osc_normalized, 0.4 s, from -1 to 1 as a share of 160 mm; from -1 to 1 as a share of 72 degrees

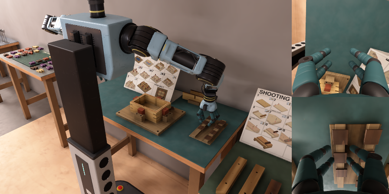R 431 -355 27, 0 0 -100, 2 -100 0, 44, tips 19 -30 131, 19 30 131, -19 23 134, -19 -23 133. L 317 340 151, 0 0 -100, 96 27 0, 44, tips 19 30 131, 19 -30 131, -19 -30 131, -19 30 131. Base. Camera -572 -808 781, 65 58 -49, 65 -76 -4

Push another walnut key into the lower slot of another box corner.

[-0.001, 0.087, 0.116, 0.000, 0.001, 0.014, 0.21, 0.000, 0.000, 0.000, 0.000, 0.000, 0.000, 0.000, 0.000, 0.000, 0.000, 0.000, 0.000, 0.000, 0.000, 0.000, 0.000, 0.000, 0.000, 0.21, 0.000, 0.000, 0.000, 0.000, 0.000, 0.000, 0.000, 0.000, 0.000, 0.000, 0.000, 0.000, 0.000, 0.000, 0.000]
